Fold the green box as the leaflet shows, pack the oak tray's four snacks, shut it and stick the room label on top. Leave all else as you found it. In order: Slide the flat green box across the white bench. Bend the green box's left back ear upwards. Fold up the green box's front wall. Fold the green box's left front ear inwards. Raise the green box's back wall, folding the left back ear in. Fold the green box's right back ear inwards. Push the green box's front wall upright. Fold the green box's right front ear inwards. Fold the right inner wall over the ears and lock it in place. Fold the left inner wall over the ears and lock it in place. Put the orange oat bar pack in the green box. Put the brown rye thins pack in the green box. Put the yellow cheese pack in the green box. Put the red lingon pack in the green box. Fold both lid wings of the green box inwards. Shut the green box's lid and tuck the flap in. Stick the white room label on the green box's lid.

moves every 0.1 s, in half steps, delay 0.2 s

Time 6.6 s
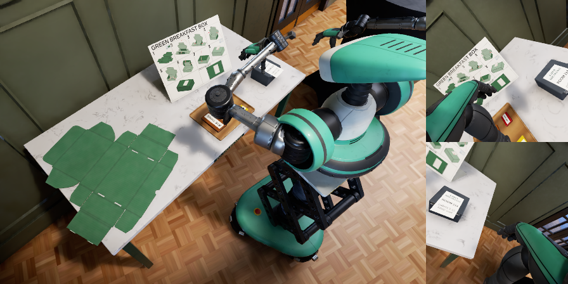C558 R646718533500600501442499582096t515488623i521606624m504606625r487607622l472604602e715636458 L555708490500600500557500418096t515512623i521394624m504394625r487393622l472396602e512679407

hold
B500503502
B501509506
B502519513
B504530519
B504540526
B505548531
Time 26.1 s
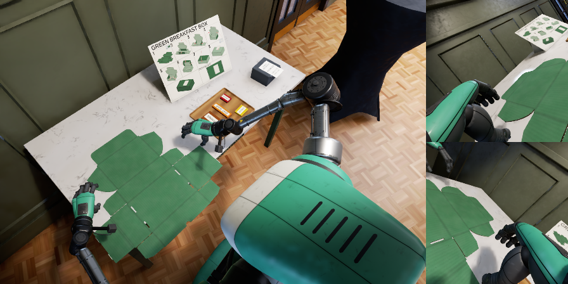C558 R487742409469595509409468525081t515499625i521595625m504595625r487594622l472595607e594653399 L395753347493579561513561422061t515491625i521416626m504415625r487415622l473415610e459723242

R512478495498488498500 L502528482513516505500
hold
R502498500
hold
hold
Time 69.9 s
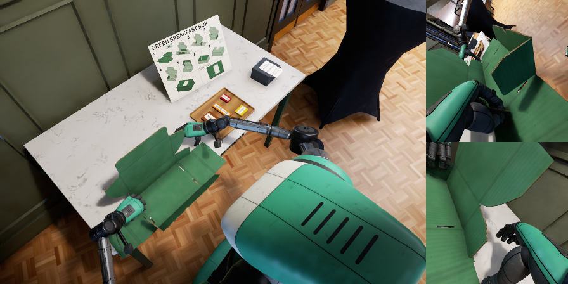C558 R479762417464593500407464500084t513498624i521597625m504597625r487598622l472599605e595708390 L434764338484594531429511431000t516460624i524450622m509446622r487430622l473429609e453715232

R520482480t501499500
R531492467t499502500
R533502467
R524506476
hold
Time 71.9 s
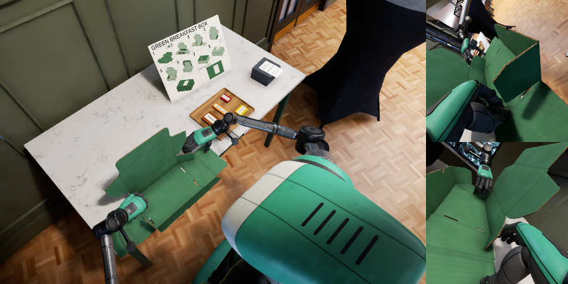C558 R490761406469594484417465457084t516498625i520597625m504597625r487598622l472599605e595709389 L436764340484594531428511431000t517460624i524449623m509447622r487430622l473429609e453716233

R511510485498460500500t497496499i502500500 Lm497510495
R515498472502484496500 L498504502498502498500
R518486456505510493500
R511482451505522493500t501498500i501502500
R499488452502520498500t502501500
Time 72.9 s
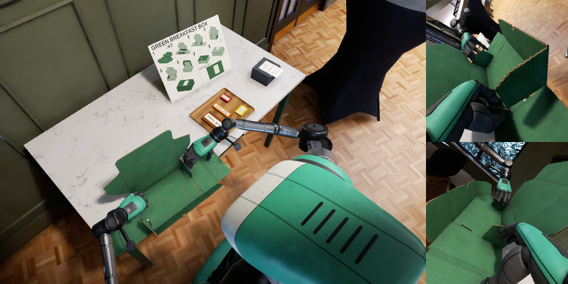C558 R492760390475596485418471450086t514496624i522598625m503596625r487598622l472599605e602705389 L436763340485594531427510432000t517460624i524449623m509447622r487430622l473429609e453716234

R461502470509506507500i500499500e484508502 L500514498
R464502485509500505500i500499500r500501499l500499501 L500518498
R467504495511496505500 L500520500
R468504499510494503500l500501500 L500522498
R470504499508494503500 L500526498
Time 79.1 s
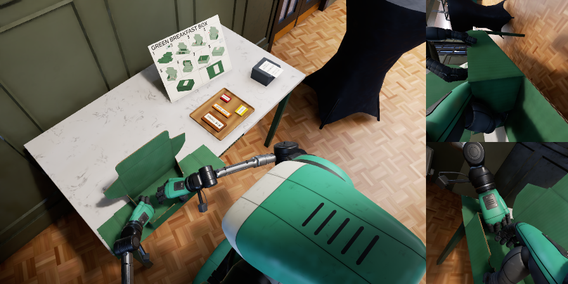C558 R469752345482598498402482493065t515507624i521586625m504587625r487588621l473590609e578722381 L437765340451569553427501432000t519460624i525448623m509448622r487430622l473429609e460719219

R580508556500476498500t499501500
R576508561500478496500t501499500
R573508565500480496500t502498500
R571508565500480496500
R569508568500478496500
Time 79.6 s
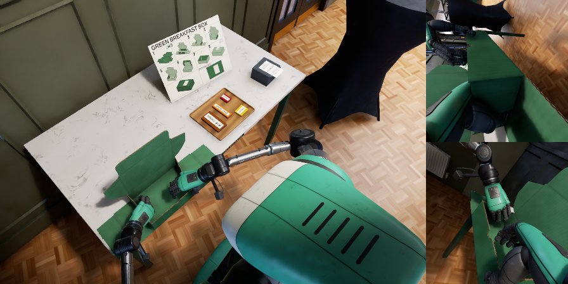C558 R485753355484599496404483477063t514509624i521586625m504587625r487588621l473590609e597706390 L437765340451570553427501432000t519460624i525448623m509448622r487430622l473429609e460719219

R565508564502478496500
R539506548502472496500
R509504527500464496500
R489502515498458498500
R485500512498456500500
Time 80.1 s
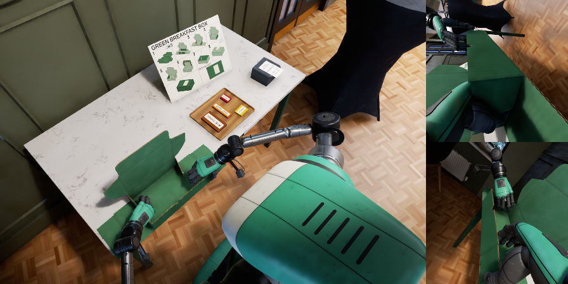C558 R499754369487599495410486458064t515507624i521586625m504587625r487588621l473590609e606693393 L437765340451569553427501432000t519460624i525448623m509448622r487430622l473429609e460719219

R485500512500456500500
R485500512500458500500
R485502510500458500500
R481500510500462500500t498499500
R462500506498480502500t497499500
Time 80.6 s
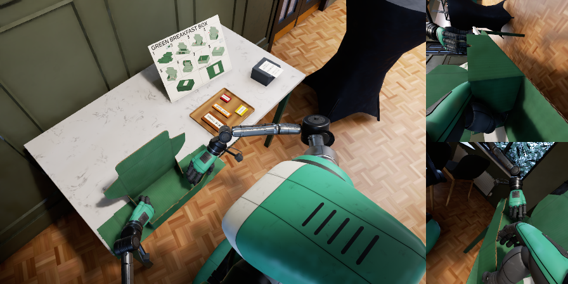C558 R497754372490599489432485429064t517507625i521586625m504587625r487588621l473590609e596700394 L437765340451570553427501432000t519460624i525448623m509448622r487430622l473429609e460719219

R444500499494502505500
R433500491491522507500
R434498478491532507500
R442500463493538507500t499502500
R451500449496538504500
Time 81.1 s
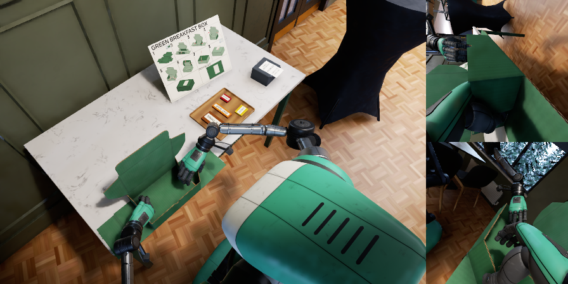C558 R485754371487598485435480427067t514505624i521586625m504587625r487588621l473590609e586706392 L437765340451570553427501432000t519460624i525448623m509448622r487430622l473429609e460719219

R466502439502534498500t501503500
R480500438504528496500
R493502444503520494500t502503500e494498501
R502502458504514496500t502503500
R502500476504508498500t503503500
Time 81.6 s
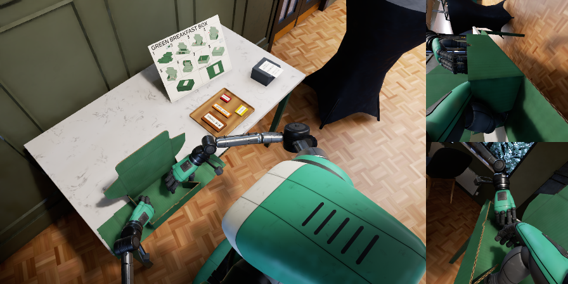C558 R476754358483598489417480448066t513506624i521586625m504587625r487588621l473590609e585708392 L437765340452570553427501432000t519460624i525448623m509448622r487430622l473429609e460719219

Rt503502500
Rt503501500
hold
hold
R497500530498492500500t502500500
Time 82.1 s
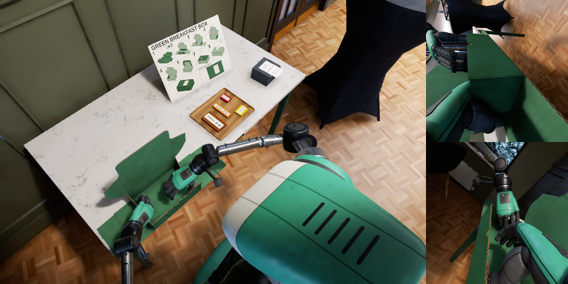C558 R477754354484598491415482451063t514508624i521586625m504587625r487588621l473590609e584708391 L437765340451570553427501432000t519460624i525448623m509448622r487430622l473429609e460719219

R496500559498482500500
R505504576500476498500t502499500
R519508568504472496500t500499500
R521510570504476496500t499499500
R515510571504482496500
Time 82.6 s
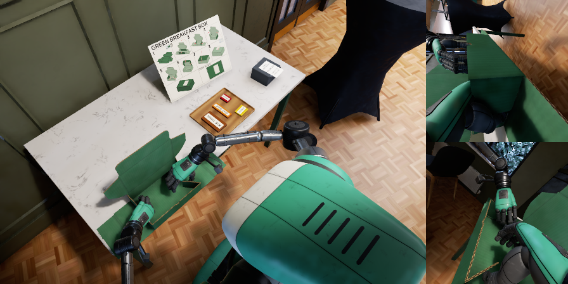C558 R479754366487599489423483439064t517508624i521586625m504587625r487588621l473590609e584705393 L437765340452570553427501432000t519460624i525448623m509448622r487430622l473429609e460719219

R513510567502490496500
R514510557502492498500
R516506543
R519504530
R520502524500500498500
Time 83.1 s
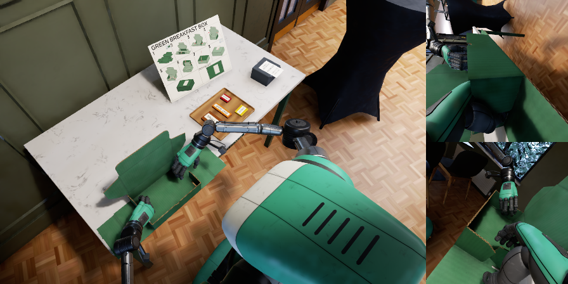C558 R483756381489599490429485431064t515507624i521586625m504587625r487588621l473590609e584704394 L437765340452570553427501432000t519460624i525448623m509448622r487430622l473429609e460719219

R518502524
R512502517
R505496508500502500500
R502464500496516502500m499496499r500498501
R502430496493530507500m499495499
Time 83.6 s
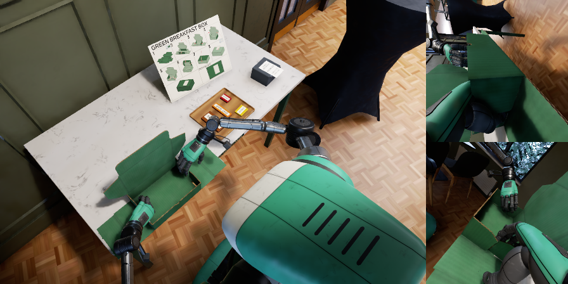C558 R487756385490599490429485431066t515507624i521586625m505590626r487589621l473590609e587703394 L437765340452570553427501432000t519460624i525448623m509448622r487430622l473429609e460719219

R500426500491536513500m499495499r500497500
R499448508491536515500m500499500r500499500
R496464517489536515500m500501500e548468499
R496468522489534515500
R500476542493522511500
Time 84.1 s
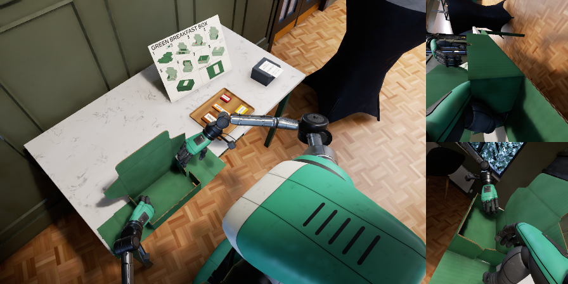C558 R487742386477596488415474454064t515507624i521586625m504586625r487587622l473590609e599696394 L437765340452570553427501432000t519460624i525448623m509448622r487430622l473429609e460719219

R506490558
R527516546493498513500
R548540517486492523500
R564554500483488530500l499500500
R566554496483488532500
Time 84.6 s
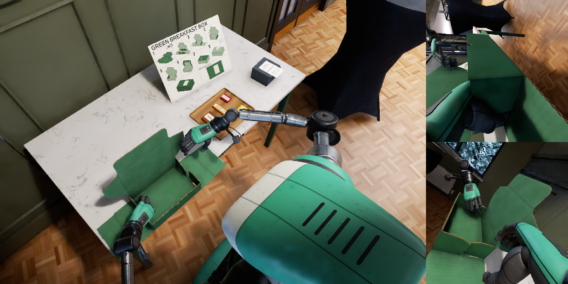C558 R492741394464592483416460463064t515507624i521586625m504586625r487587622l473589609e607693392 L437765340452570553427501432000t519460624i525448623m509448622r487430622l473429609e460718219

R564556496483488534500
R558552496485490532500e528556457
R538536498490494521500e517548466
Re506524483
hold
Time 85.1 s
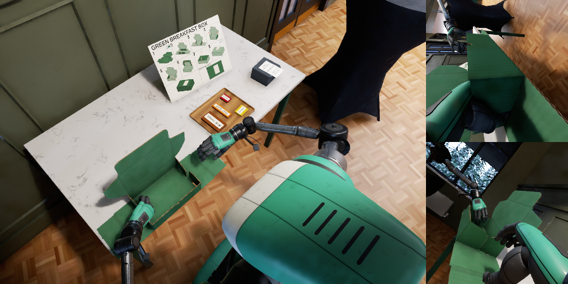C558 R506753393444577469433436463064t515507624i521586625m504586625r487587622l473589609e616702384 L437765340451570553427501432000t519460624i525448623m509448622r487430622l473429609e460719219

hold
hold
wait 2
R498500498
hold
hold
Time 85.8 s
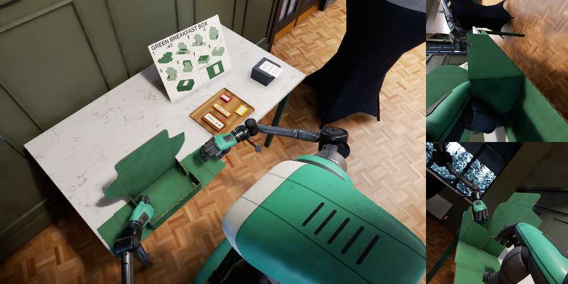C558 R506753392444576469433435463064t515507624i521586625m504586625r487587622l473589609e616702384 L437765340452570553427501432000t519460624i525448623m509448622r487430622l473429609e460719219

hold
R536510517496504504500t500503500i500498500r500498500l500497500e520510480
R574518533495508509500t500508500i500495500m500498500e540526454
R598532541493512513500t500503500i500498500m500499500e544542433
R596540539493514513500t500499500m500498500e533556424
R589554531493518513500e518568416
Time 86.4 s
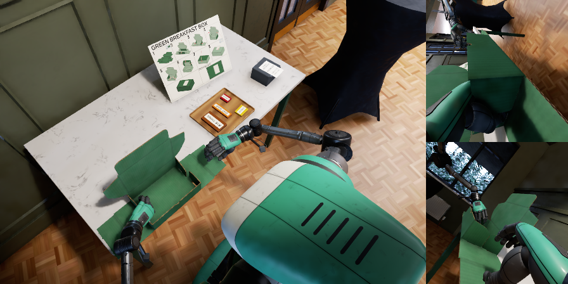C558 R515755396439573469435432466058t515512624i521583625m504586625r488586622l473586609e622707376 L437765340452570553427501432000t519460624i525448623m509448622r487430622l473429609e460719219

R578568520495520511500e502572415
R559582506495522509500e491562427
R536590495497520506500e483550445
R507582485496514504500e475538468
R482564484
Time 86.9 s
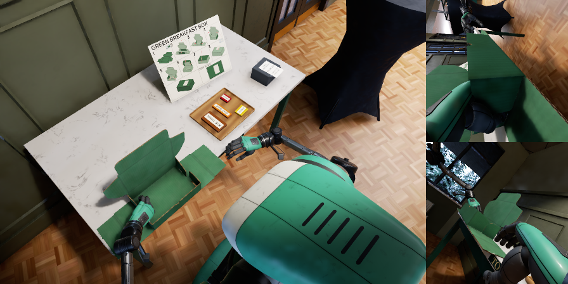C558 R534770402428565477438424480060t515509624i521584625m504584625r488585622l473586609e622722358 L437765340451570553427501432000t519460624i525448623m509448622r487430622l473429609e460719219

R466534481
R461514476
R459502474502500498500
R459494474502498500500
R464470479509490505500m502504501
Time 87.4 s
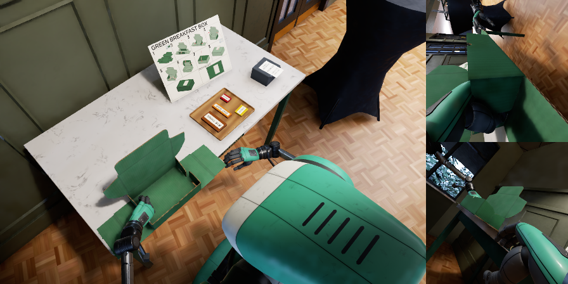C558 R530780397425563480439423484058t515509624i521584625m503582624r488585622l473586609e617727354 L437765340451570553427501432000t519460624i524448623m508448622r487430622l473429609e460719219

R471442489515482509500m502507502e508488517
R474426497523474510500i500502500m502509502e507480533
R469430493527468507500m502511502e500478540
R463434490526466503500m502508501e494478545
R458434486524466502500m502505501e489478549
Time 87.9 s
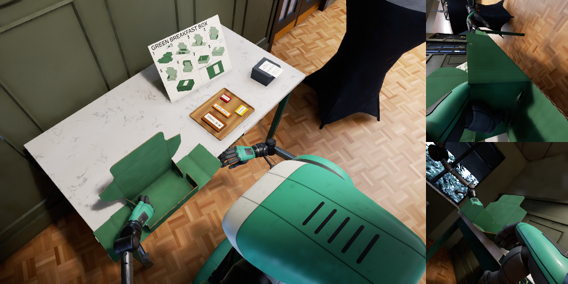C558 R524769395423560478447421468059t515509624i521584625m503583625r487585622l473586609e618725358 L436765340451569553427501431000t520461624i524448623m508450622r487430622l473429609e460719219

R452436485518466498500
R444440481508468495500
R434448478493474493500m501500500
R429458475483482492500m500499500
R430468467479488492500
